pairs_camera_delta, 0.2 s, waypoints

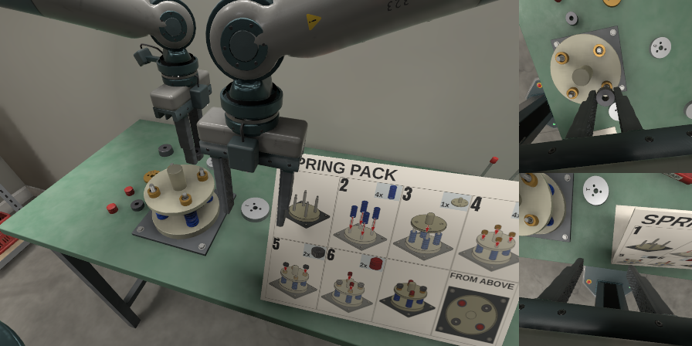R -9 61 408, 0 75 67, 96 19 -22, 80. L -144 -45 562, -1 75 66, 33 -62 71, 31. Base. Head 17 41. Camera 523, 0 -75 -66

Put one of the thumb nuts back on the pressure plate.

R: position x=-1 y=+0 z=+0 | L: position x=+3 y=+15 z=+16 rotation rx=-0.1 ry=+0.3 rz=-0.3 grip=-10 | base forward=+0 left=+0 turn_left=+0.0
